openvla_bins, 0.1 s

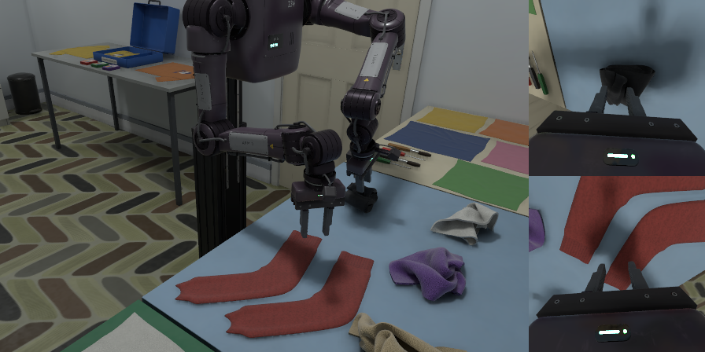R 117 126 994, -2 90 44, -98 7 -19, 41. L 291 21 1260, 18 69 70, -58 65 -50, 34. Base. Camera 1425, 2 -90 -45

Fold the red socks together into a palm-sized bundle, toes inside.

128 128 128 128 128 128 95 134 123 122 122 126 131 86 128 128 128
